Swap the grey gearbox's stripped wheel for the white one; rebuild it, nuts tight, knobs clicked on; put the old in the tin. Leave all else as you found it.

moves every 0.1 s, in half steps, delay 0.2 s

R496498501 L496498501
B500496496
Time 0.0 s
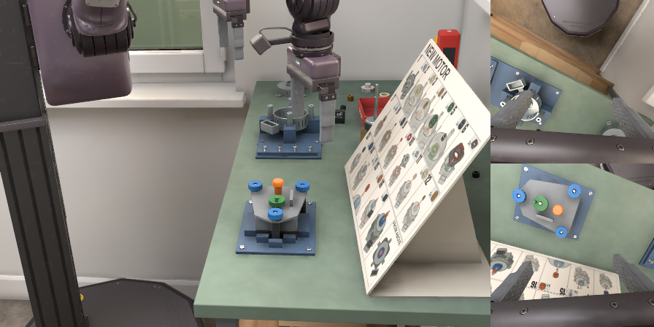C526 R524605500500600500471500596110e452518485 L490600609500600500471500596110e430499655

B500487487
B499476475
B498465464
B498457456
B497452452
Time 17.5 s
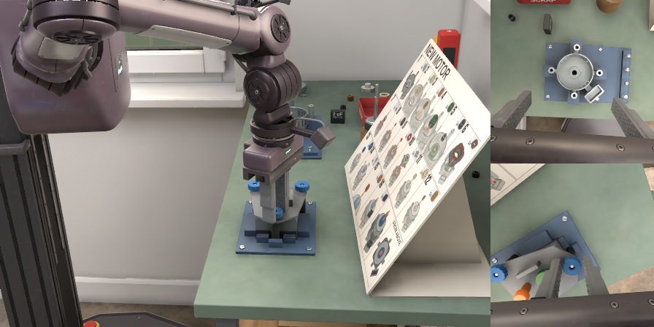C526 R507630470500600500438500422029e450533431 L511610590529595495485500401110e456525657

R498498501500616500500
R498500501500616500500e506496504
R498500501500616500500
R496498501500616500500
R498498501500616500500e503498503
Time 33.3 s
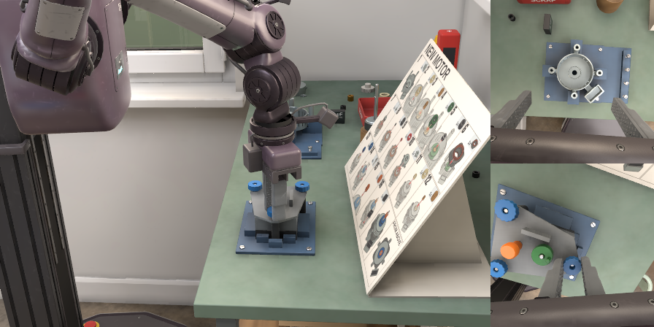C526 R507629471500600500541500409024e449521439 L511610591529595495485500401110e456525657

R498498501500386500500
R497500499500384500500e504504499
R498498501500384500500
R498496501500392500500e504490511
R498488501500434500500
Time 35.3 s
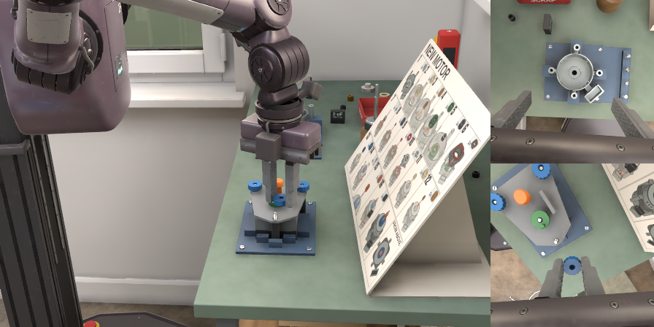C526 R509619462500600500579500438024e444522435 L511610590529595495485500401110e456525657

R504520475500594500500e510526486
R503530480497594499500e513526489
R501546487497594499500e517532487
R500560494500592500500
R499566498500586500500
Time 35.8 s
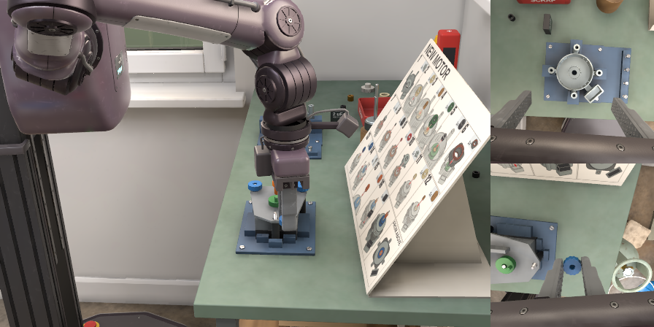C526 R510625455500600500499500400024e444530430 L511610590529595495485500401110e456525657

R500562500499574498500
R498548501499550498500
R496532501499524498500
R496514501499508498500
R496502501500502500510
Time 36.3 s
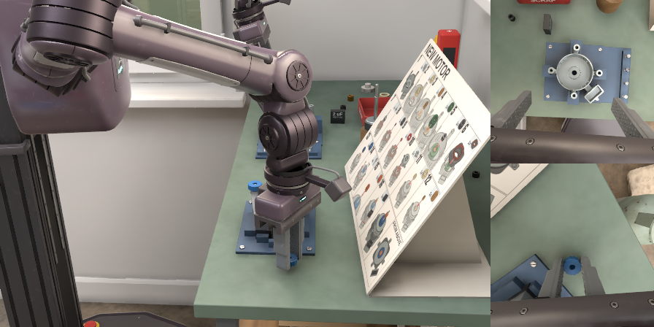C526 R511642454500600500438499421024e449538428 L511610590529595495485500401110e456525657

R498498501500500500509
hold
hold
hold
hold
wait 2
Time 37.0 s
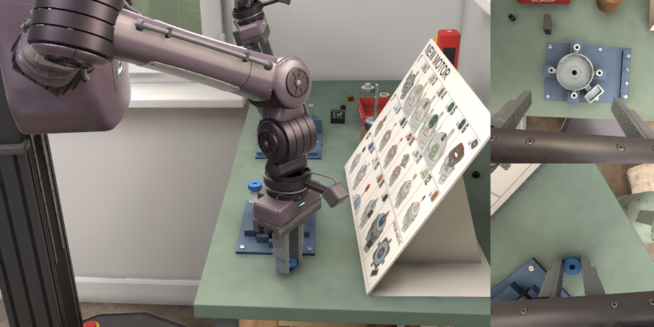C526 R511643454500600500437500422024e450539428 L511610590529595495485500401110e456525657

hold
hold
R499474503500512500500
R499448503500524500500
R497424503500536500500
R495410508500548500500e480466509
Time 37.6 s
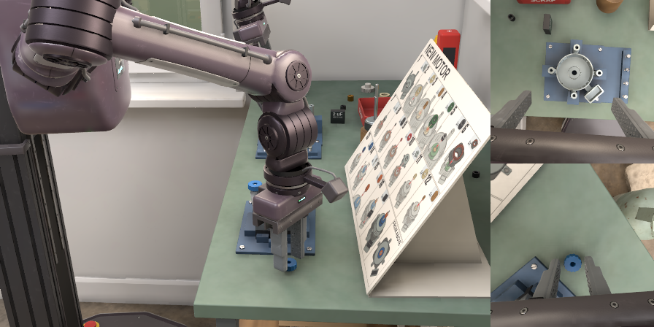C526 R511639454500600500432500427033e449539427 L512610590529595495485500401110e456525657

R491422527500564500500e489450521
R486444548500580500500e499458522
R481470564500588500500
R478490572501590502500
R478498574501590502500
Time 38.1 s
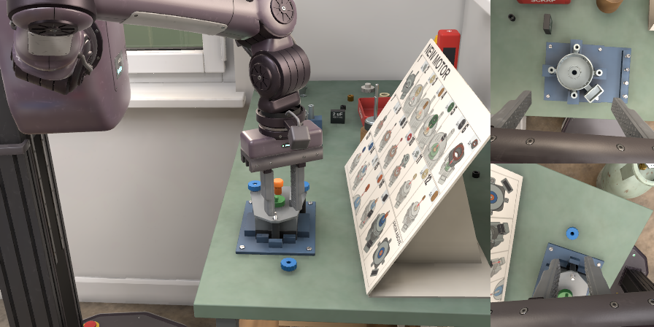C526 R509620462501600500402501478033e444530430 L511610590529595495485500401110e456525657

R479498576500590500500
R477498577502590499500
R476498575502590499500
R478500572502586499500
R479500565502578499500
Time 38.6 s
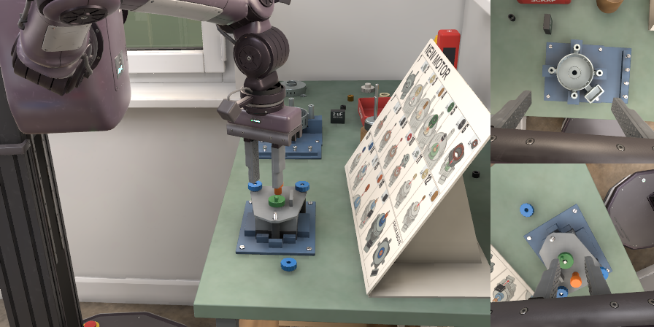C526 R503620482500600499420500560033e450528434 L511610591529595495485500401110e456525656

R486506548500560500500
R491510529501540502500e524506513
R496506512503520501500
R497502503502506499500
hold
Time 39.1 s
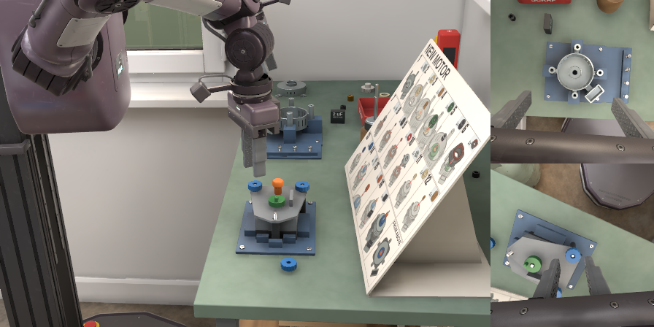C526 R499622496499600499465500594033e458526439 L511610591529595495485500401110e456525657

R497498499
R497502499500502500500
R499518498500516500500
R499534498500528500500
R499536498500524500500
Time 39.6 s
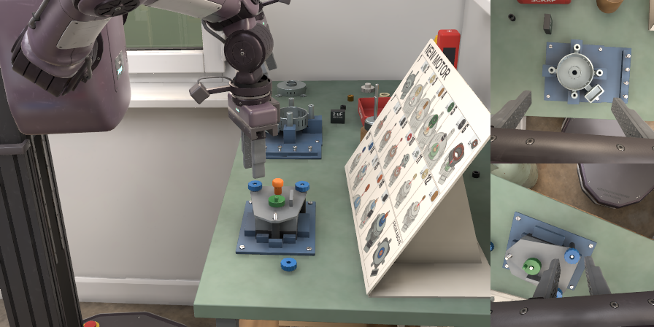C526 R499623496500600500468500595033e458527439 L511610591529595495485500401110e456525657

R498528501500514500500
R496516501500508500500
R498504501499502498467
hold
hold
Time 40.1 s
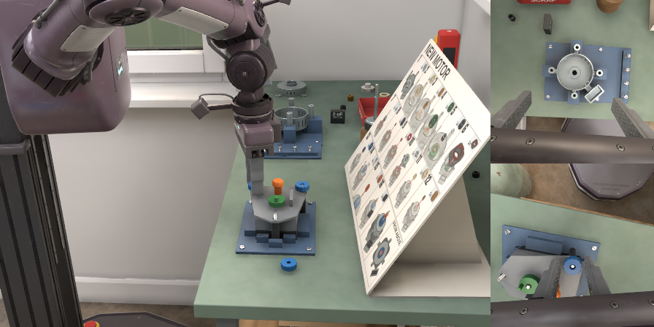C526 R499630495500600500484500599033e461530439 L511610591529595495485500401110e456525657

hold
hold
R497498499
hold
hold
R497498499500450500500
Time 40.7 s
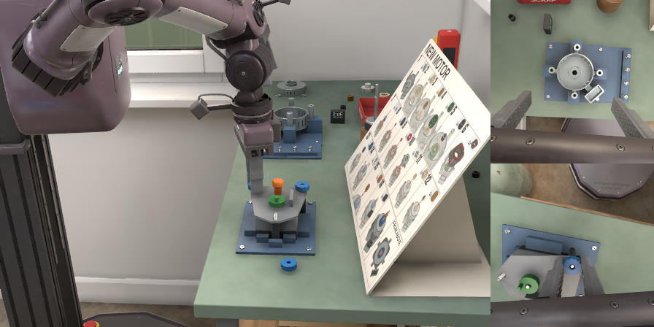C526 R499630495500600500483500599023e461530439 L511610591529595495485500401110e456525657

R497498499500402500500
R497498499500386500500e501488508
R497498499500384500500
R498500501498384501500
R498500501498384501500
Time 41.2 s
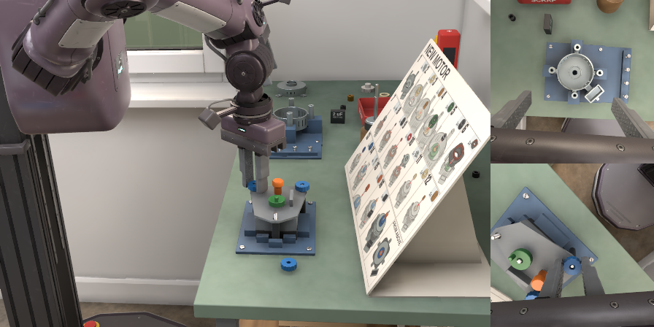C526 R499630495500600500423500564023e460528440 L511610591529595495485500401110e456525657

R497498499500384500500e501498504
R497498499500384500500e504512494
R497498499500384500500
R497498499500384500500
R497498499500386500500e504506500
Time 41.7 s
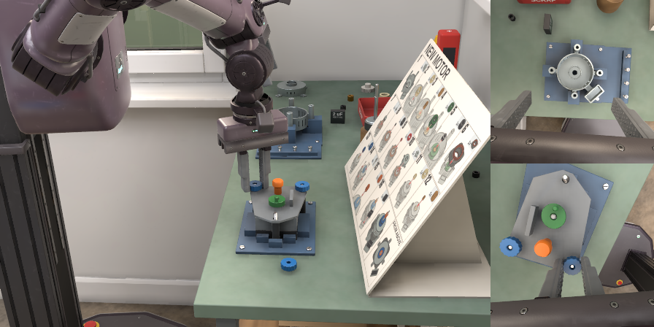C526 R499630495500600500409500459023e460526441 L511610591529595495485500401110e456525657

R497498499500384500500
R497498499500384500500e503496508
R498498501500384500500e506508500
R498498501500384500500e506508500
R497498499500384500500
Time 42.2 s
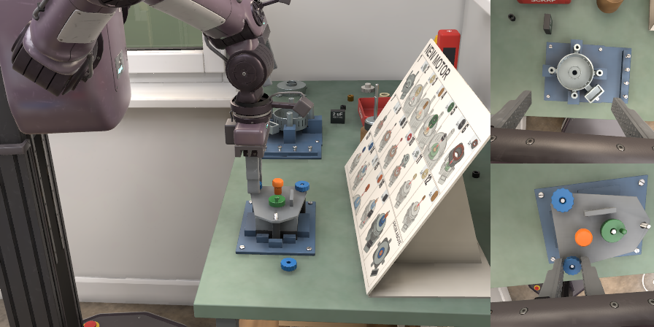C526 R499630495500600500497500400023e460525442 L511610591529595495485500401110e456525657

R498498501500384500500e503500503
R498498501499384498500e506510498
R497498499500384500500
R497498499500386500500e501492508
R498498501499384498500e504506499
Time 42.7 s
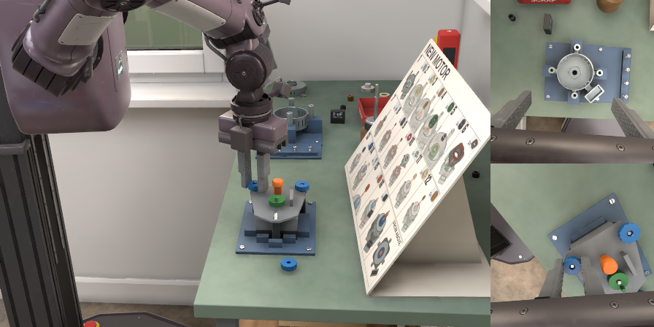C526 R499630495500600500588500453023e460526441 L511610591529595495485500401110e456525657

R498498501500384500500
R500498500500384500500e502490510
R497498499500392500510
R498498501500434500506
R498498501499478498500
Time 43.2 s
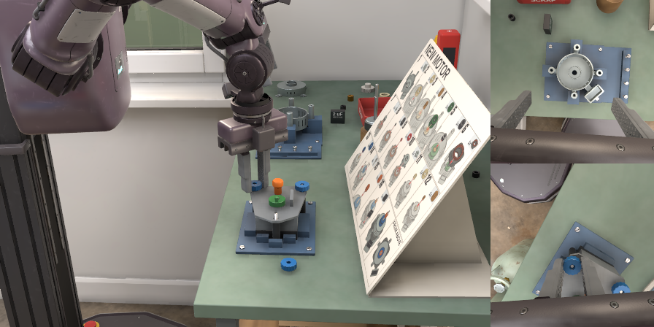C526 R499630495500600500581500558023e460524442 L511610591529595495485500401110e456525657

hold
R497498499500500500500
hold
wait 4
R498500501500550500500
R498500501500600500500e509518490
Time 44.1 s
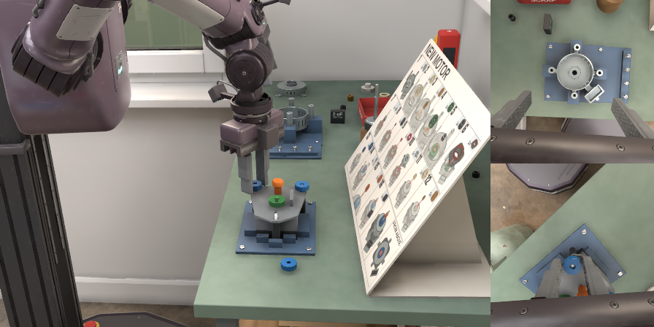C526 R499630495500600500569500573029e459523443 L511610591529595495485500401110e456525657

R498498501500614500500
R497498499500616500500
R497500499500616500500e505518492
R498500501500616500500
R500498500499616498500
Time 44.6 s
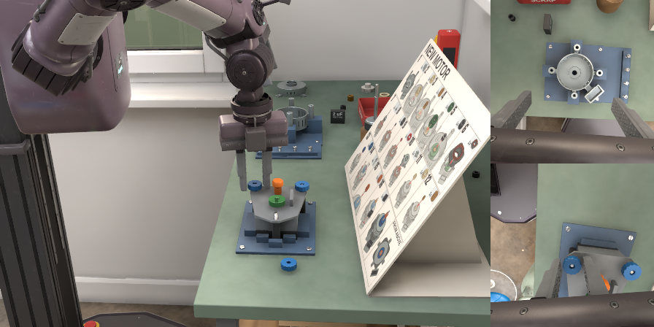C526 R499630495500600500600500499029e460526441 L511610591529595495485500401110e456525657

R498498501499614498500e506516493
R498498501500616500500
R498500501500616500500
R498500501500616500500e506514493
R498498501500614500500
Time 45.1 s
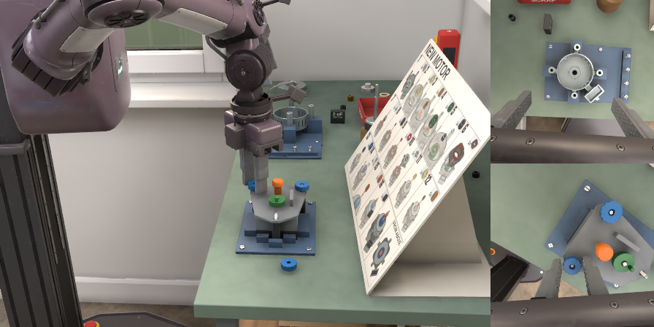C526 R499630495500600500543500410029e461531439 L511610591529595495485500401110e456525657

R497498499500616500500
R498498501499616498500e501496504
R498500501500616500500
R498498501500616500500
R498498501500616500500
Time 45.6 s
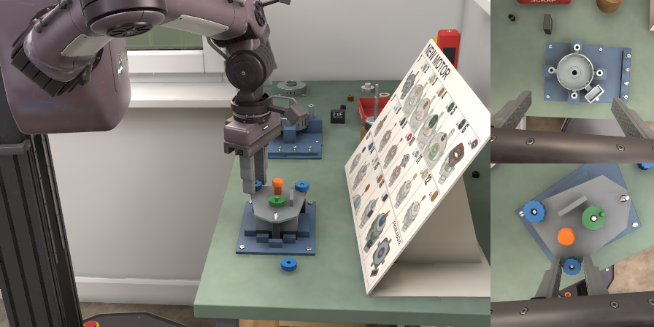C526 R499630495500600500438500422029e461532438 L511610590529595495485500401110e456525657

R498500501500614500500e502494506
R497500499500614500500
R498498501500616500500
R498498501500616500500
R498498501500616500500e504496505
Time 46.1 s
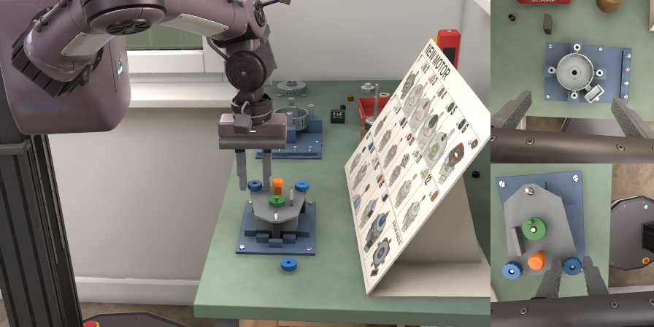C526 R499630495500600500402500521029e461532438 L511610591529595495485500401110e456525657

R498500501500616500500
R498500501500606500471
R497498499500566500500
R497498499500522500500
hold
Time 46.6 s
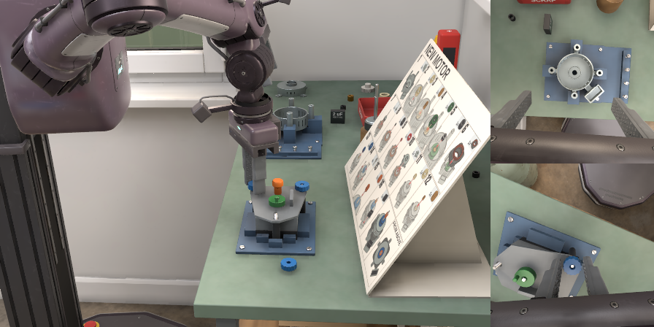C526 R499630495500600500474500596029e462533438 L511610591529595495485500401110e456525657

R497500499500500500500
hold
R498498501500492500500
R498498501500450500500
R498498501500406500500
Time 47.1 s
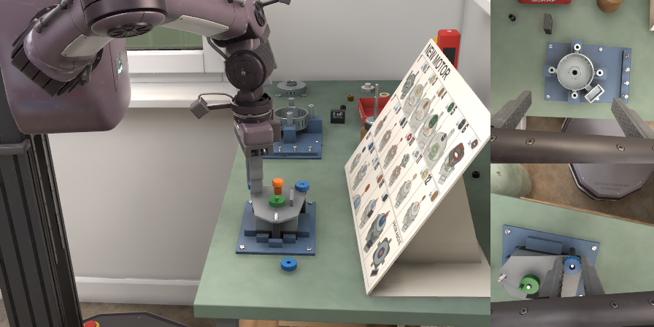C526 R499630495500600500484500599024e462533437 L511610591529595495485500401110e456525657

R497498499500388500500
R497498499500386500500e500490506
R498500501500384500500
R498500501500384500500
R497498499500384500500
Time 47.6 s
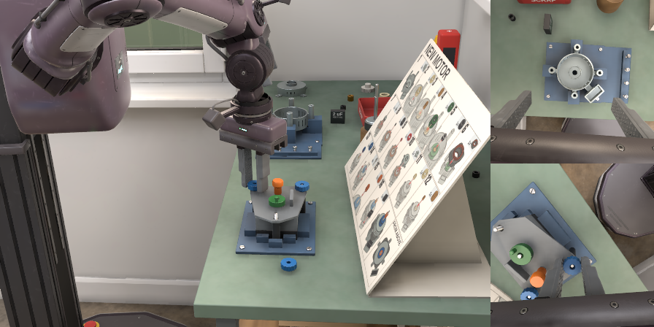C526 R499630495500600500417500555024e461530439 L511610591529595495485500401110e456525657

R497498499500384500500e498490507
R498498501500384500500
R497498499500384500500
R498498501500384500500e502490510
R498500501500384500500e504506499
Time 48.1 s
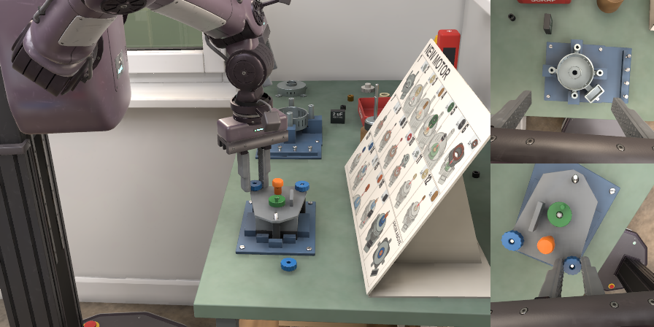C526 R499630495500600500414500449024e460526441 L511610591529595495485500401110e456525657

R497498499500384500500
R497498499500384500500e502494506
R498500501500384500500e505508496
R498500501500384500500e506508498
R498498501500386500500
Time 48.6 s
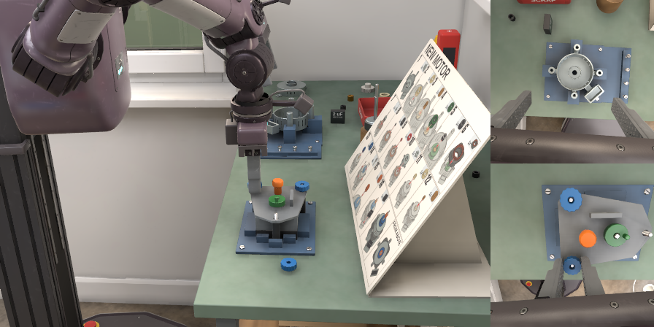C526 R499630495500600500508500400024e460525442 L511610591529595495485500401110e456525657

R498498501500384500500e503498503
R498498501500384500500e505508496
R498498501500384500500
R498498501500384500500e503498503
R497498499500384500500e503508497
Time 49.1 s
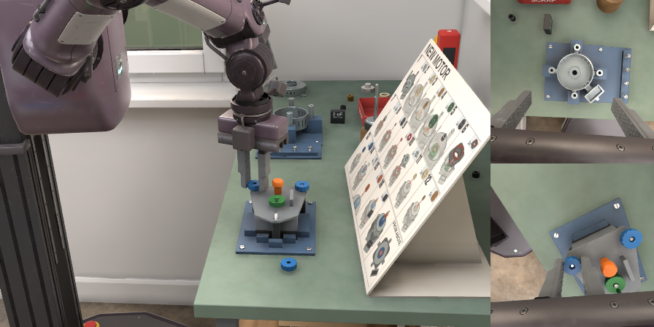C526 R499630495500600500593500463024e460526442 L511610591529595495485500401110e456525657

R498498501500384500500
R498498501500392500510e501492508
R498498501500434500506
R498498501500478500500
hold
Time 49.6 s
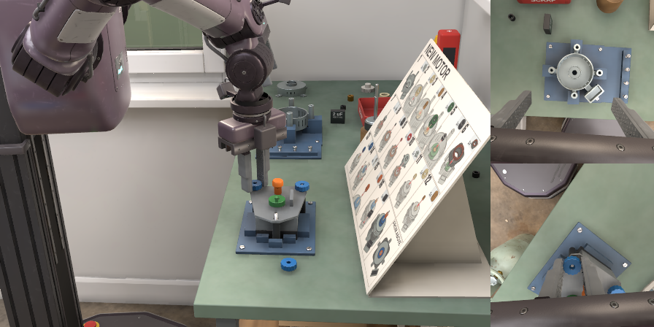C526 R499630495500600500575500566024e460525442 L511610591529595495485500401110e456525657

hold
hold
hold
R497500499
hold
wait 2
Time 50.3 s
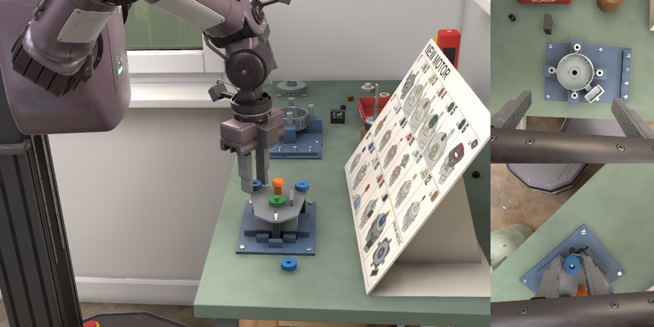C526 R499630495500600500569500573030e460524442 L511610591529595495485500401110e456525657

R498498501500550500500
R498498501500600500500
R500500500500614500500
R499500498500616500500e507520489
R498498501500616500500
R498498501499616498500
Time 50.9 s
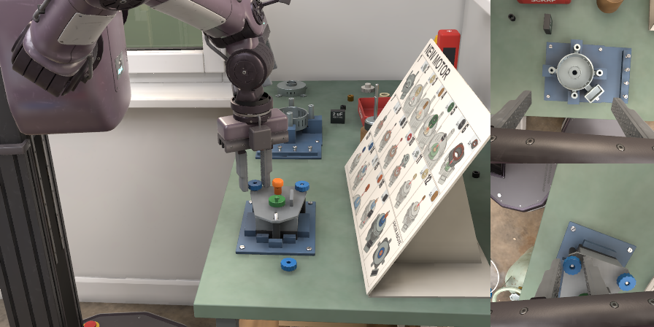C526 R499630495500600500598500521030e460526442 L511610591529595495485500401110e456525657

R498498501499616498500e505516492
R497500499500616500500
R498500501500616500500
R498498501500614500500e507514495
R498498501500614500500
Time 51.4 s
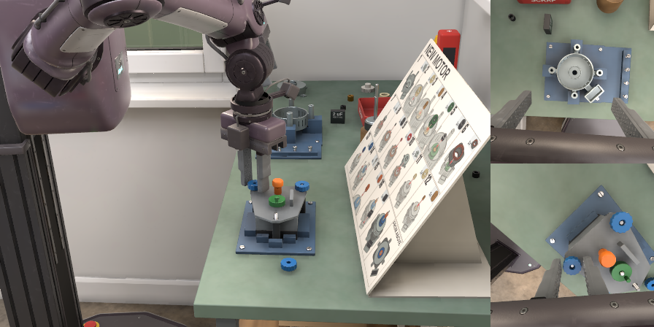C526 R499630495500600500562500421030e461531439 L511610591529595495485500401110e456525657

R497500499500616500500
R498498501499616498500e501496504
R498498501499616498500
R498498501500614500500
R498500501500614500500
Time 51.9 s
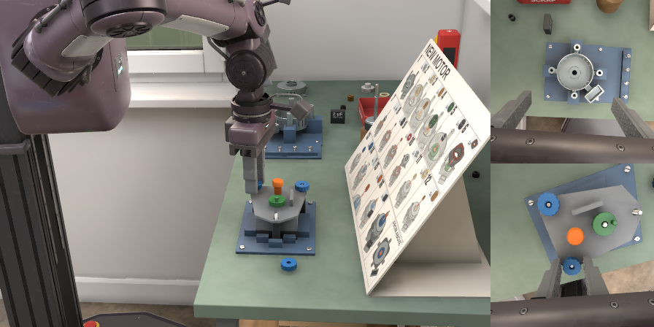C526 R499630495500600500457500410030e461533438 L511610590529595495485500401110e456525657

R498500501500616500500e502494506
R498498501500616500500
R498498501500616500500
R497498499500616500500
R497498499500616500500e501494504
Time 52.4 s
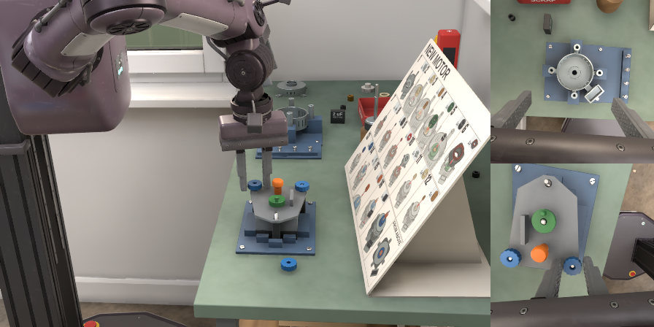C526 R499630495500600500400500499030e461532438 L511610591529595495485500401110e456525657

R498500501500616500500
R498500501500616500500
R498498501500608500470
R498498501500566500500
R498500501500522500500
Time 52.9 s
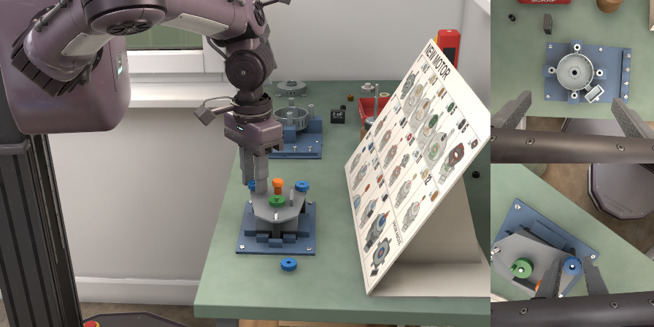C526 R499630495500600500456500590030e462533438 L511610591529595495485500401110e456525657

hold
hold
R497498499
R497498499500490500500
R497498499500450500500
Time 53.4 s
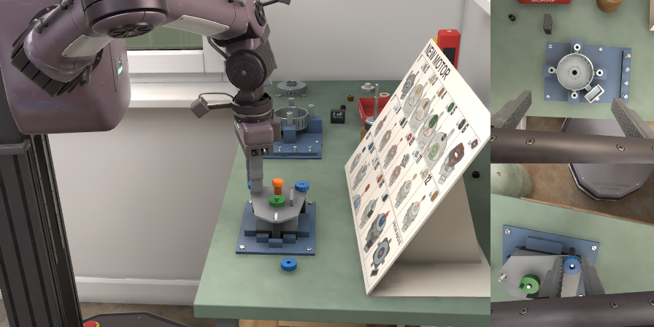C526 R499630495500600500484500599024e462533438 L511610591529595495485500401110e456525657

R497498499500406500500e501494504
R497498499500388500500
R497498499500386500500
R497498499500384500500
R497498499500384500500e501490508
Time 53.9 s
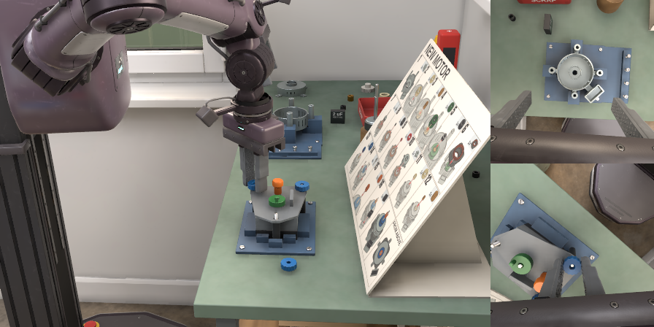C526 R499630495500600500431500572024e461532438 L511610591529595495485500401110e456525657

R497498499500384500500
R497498499500384500500
R497498499500384500500
R497498499500386500500e500488511
R499498498500386500500
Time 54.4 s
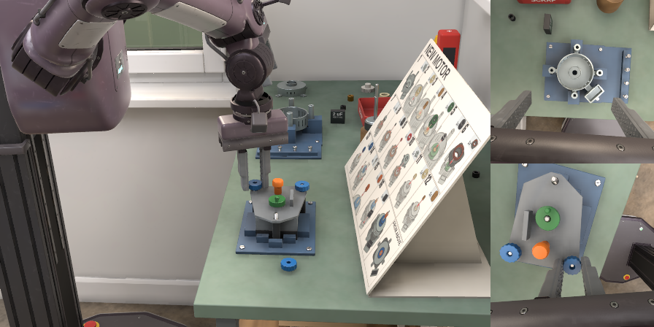C526 R499629495500600500405500469024e460528440 L511610591529595495485500401110e456525657

R500498500500384500500e503492509
R499498498499384498500e506508500
R497500499499384498500
R497498499500384500500
R498498501500384500500e504504500
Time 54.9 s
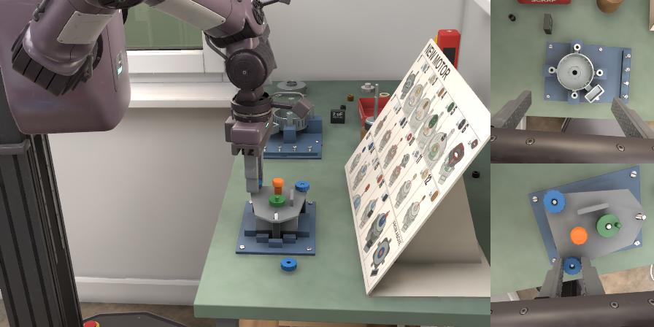C526 R499629495500600500485500401024e460526441 L511610591529595495485500401110e456525657

R498498501500384500500e506510498
R499498498500384500500
R498498501500384500500e504502500
R498498501499384498500e505510496
R498498501500384500500
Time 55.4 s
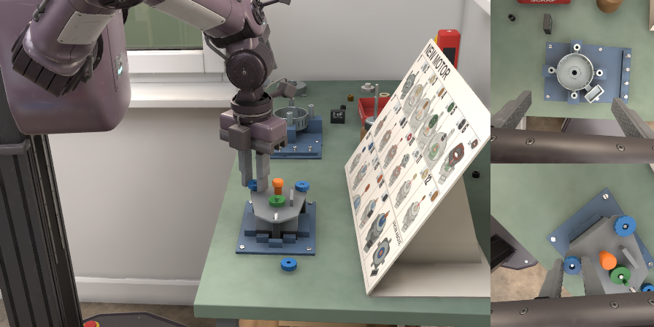C526 R499629495500600500583500444024e460525442 L511610590529595495485500401110e456525657

R498498501500384500500e500492506
R498498501500384500500e503506497
R498498501500392500510
R497498499500434500506
R497498499500478500500
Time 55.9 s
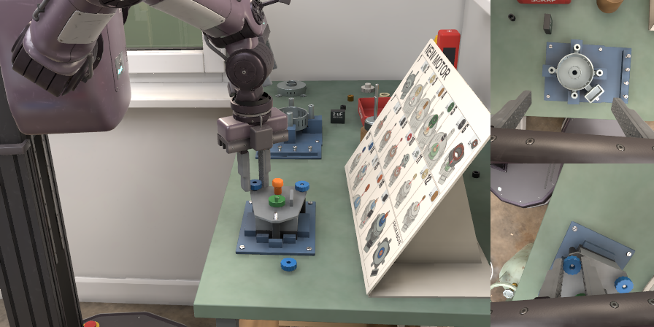C526 R499629495500600500587500549024e460525442 L511610591529595495485500401110e456525657

hold
hold
hold
hold
hold
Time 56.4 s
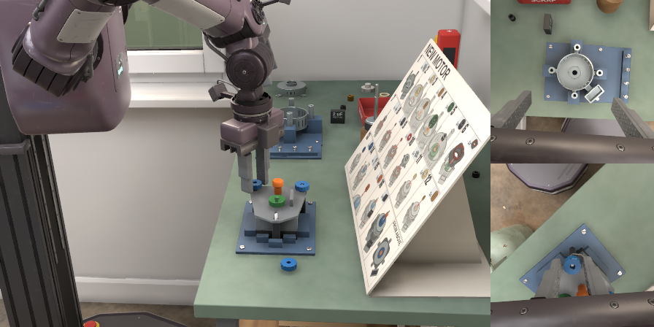C526 R499629495500600500569500573030e459524442 L511610591529595495485500401110e456525657

R498500501500550500500e509512495
R498500501500600500500
R498498501500614500500
R498498501500614500500e505518492
R498498501499616498500
R498498501499616498500
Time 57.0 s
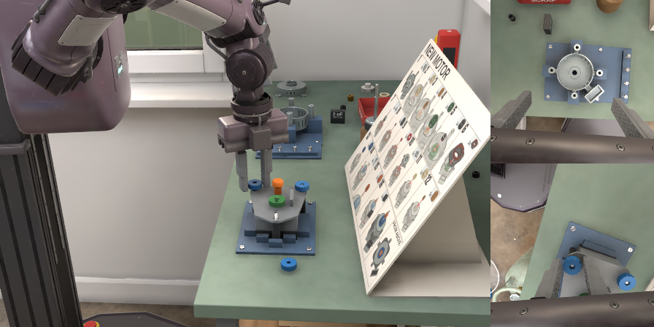C526 R499629495500600500598500521030e460527441 L511610591529595495485500401110e456525657

R497498499500616500500e506516493
R498500501500616500500
R498500501500616500500
R500498500500614500500e504514494
R497498499500616500500
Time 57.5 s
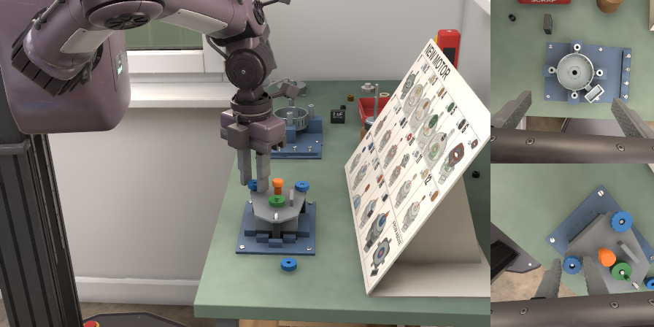C526 R499629495500600500562500421030e461531438 L511610591529595495485500401110e456525657

R498500501499616498500e501494504
R498500501499616498500
R498498501500614500500
R498498501500616500500
R498498501500616500500e503498503
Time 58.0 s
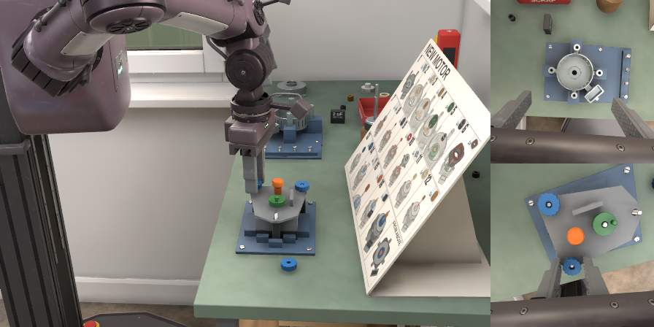C526 R499629495500600500457500410030e461532438 L511610591529595495485500401110e456525657

R497500499500616500500
R498498501500616500500
R498498501500616500500
R498500501500616500500e501494504
R498500501500616500500
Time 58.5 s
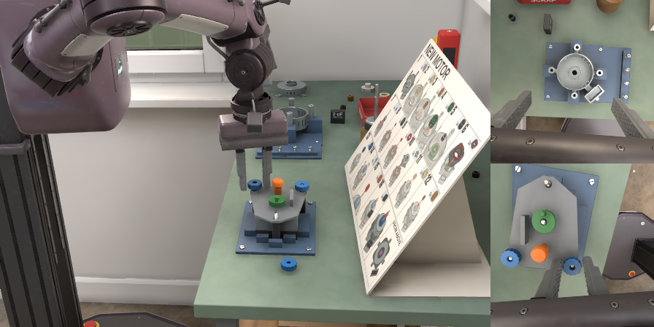C526 R499629495500600500400500499030e461533437 L511610591529595495485500401110e456525657

R498498501500614500500
R497498499500616500500
R497498499500608500470
R498500501500566500500
R498500501
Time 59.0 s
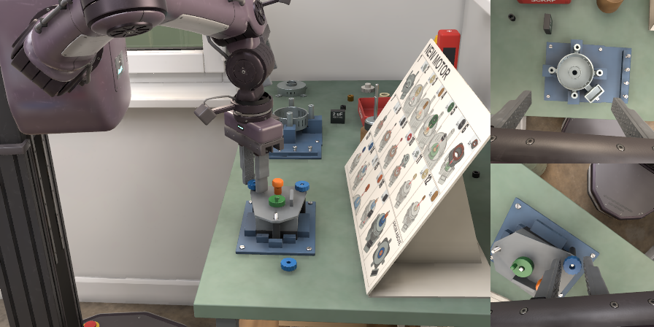C526 R499629495500600500456500590030e461533437 L511610591529595495485500401110e456525657

hold
R497498499500492500500
R497498499500450500500
R498498501500406500500e502494506
R498498501500388500500
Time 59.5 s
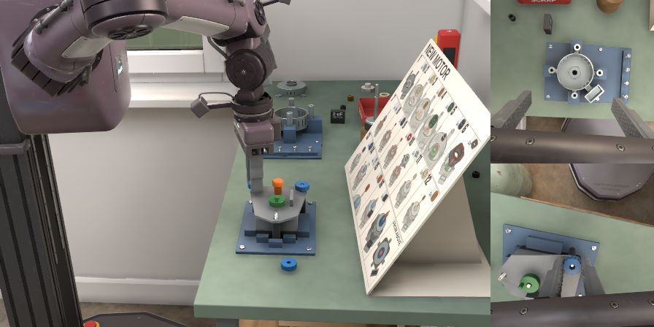C526 R499629495500600500481500598024e462534437 L511610591529595495485500401110e456525657

R497498499500386500500
R497498499500384500500
R498498501500384500500e503490508
R498498501500384500500
R497498499500384500500
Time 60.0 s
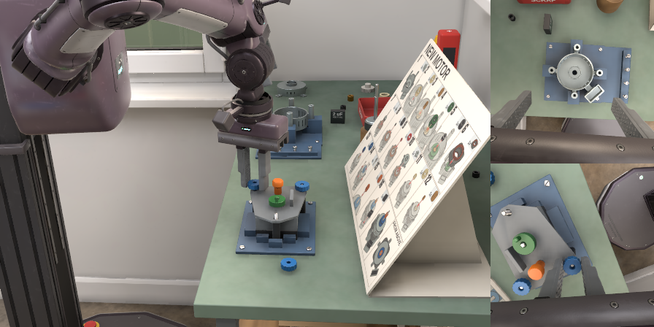C526 R499629495500600500406500535024e461530439 L511610591529595495485500401110e456525657

R497498499500384500500
R498498501500384500500e501490508
R498498501500384500500
R497498499500384500500
R497498499500384500500e499488509
